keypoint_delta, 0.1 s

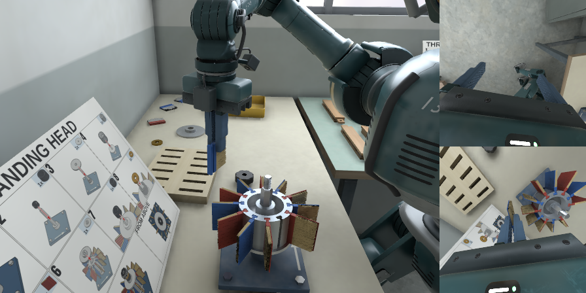R -5 252 508, 0 100 1, 84 0 -53, 6. L 488 275 -75, 1 100 0, -90 1 43, 110. Base. Camera 449, 0 45 89, 100 0 0

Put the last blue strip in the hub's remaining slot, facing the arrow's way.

R508500454510500501487500495 L500500500500500499500500499 B500500500
